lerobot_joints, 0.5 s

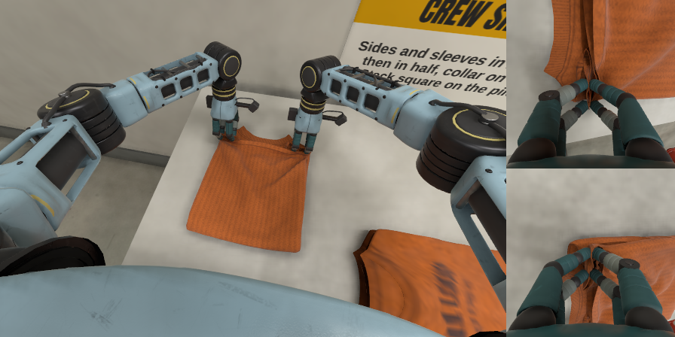R joints 79 4 -102 47 99 -82 -138, 525 -44 840, -21 0 -98, -98 0 21, 0, tips 19 -6 131, 19 7 132, -19 5 132, -19 -11 130. L joints 66 26 -75 64 76 -93 36, 525 178 840, -20 0 -98, -98 0 20, 0, tips 18 5 132, 19 -10 132, -19 -10 132, -19 7 132. Torso joints 712. Base. Head 12 60. Camera 120 14 1394, 48 10 -87, 20 -98 0
{"right_j1.pos": 79.2, "right_j2.pos": 3.8, "right_j3.pos": -101.7, "right_j4.pos": 46.8, "right_j5.pos": 98.8, "right_j6.pos": -82.4, "right_j7.pos": -137.9, "right_grip.pos": 0, "right_thumb_x.pos": 18.5, "right_thumb_y.pos": -5.5, "right_thumb_z.pos": 131.0, "right_index_x.pos": 18.6, "right_index_y.pos": 7.3, "right_index_z.pos": 132.0, "right_middle_x.pos": -18.6, "right_middle_y.pos": 5.2, "right_middle_z.pos": 131.9, "right_ring_x.pos": -18.6, "right_ring_y.pos": -10.7, "right_ring_z.pos": 130.2, "left_j1.pos": 65.6, "left_j2.pos": 26.4, "left_j3.pos": -74.9, "left_j4.pos": 64.2, "left_j5.pos": 75.7, "left_j6.pos": -93.3, "left_j7.pos": 35.7, "left_grip.pos": 0, "left_thumb_x.pos": 18.0, "left_thumb_y.pos": 5.1, "left_thumb_z.pos": 131.9, "left_index_x.pos": 18.6, "left_index_y.pos": -10.4, "left_index_z.pos": 132.1, "left_middle_x.pos": -18.6, "left_middle_y.pos": -9.8, "left_middle_z.pos": 131.7, "left_ring_x.pos": -18.6, "left_ring_y.pos": 6.6, "left_ring_z.pos": 132.2, "t1.pos": 711.7, "forward.pos": 0.0, "left.pos": 0.0, "turn_left.pos": 0.0, "pan.pos": 11.6, "tilt.pos": 60.2}

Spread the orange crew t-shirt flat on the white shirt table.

{"right_j1.pos": 78.4, "right_j2.pos": 2.0, "right_j3.pos": -101.6, "right_j4.pos": 42.8, "right_j5.pos": 98.5, "right_j6.pos": -82.1, "right_j7.pos": -139.9, "right_grip.pos": 0, "right_thumb_x.pos": 18.6, "right_thumb_y.pos": 7.0, "right_thumb_z.pos": 124.7, "right_index_x.pos": 18.6, "right_index_y.pos": -14.3, "right_index_z.pos": 120.3, "right_middle_x.pos": -18.6, "right_middle_y.pos": -15.8, "right_middle_z.pos": 120.1, "right_ring_x.pos": -18.6, "right_ring_y.pos": 7.8, "right_ring_z.pos": 121.7, "left_j1.pos": 65.9, "left_j2.pos": 24.7, "left_j3.pos": -75.2, "left_j4.pos": 60.6, "left_j5.pos": 75.2, "left_j6.pos": -92.9, "left_j7.pos": 34.1, "left_grip.pos": 0, "left_thumb_x.pos": 18.2, "left_thumb_y.pos": -10.3, "left_thumb_z.pos": 124.0, "left_index_x.pos": 18.6, "left_index_y.pos": 12.7, "left_index_z.pos": 120.6, "left_middle_x.pos": -18.6, "left_middle_y.pos": 12.0, "left_middle_z.pos": 120.1, "left_ring_x.pos": -18.6, "left_ring_y.pos": -16.0, "left_ring_z.pos": 119.4, "t1.pos": 711.6, "forward.pos": 0.1, "left.pos": 0.0, "turn_left.pos": 0.0, "pan.pos": 11.5, "tilt.pos": 60.2}
